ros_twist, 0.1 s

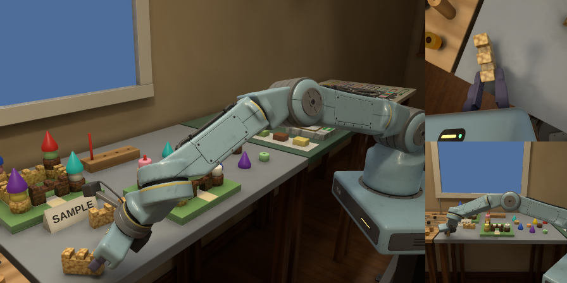R 785 349 33, 63 -8 -77, -12 -99 -1, 21. Camera 609 892 439, -4 -94 -33, -100 4 1

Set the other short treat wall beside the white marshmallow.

twist: {linear: {x: -0.010, y: -0.018, z: 0.175}, angular: {x: -0.01, y: 0.01, z: -0.08}}
gripper: {position: 0.018}
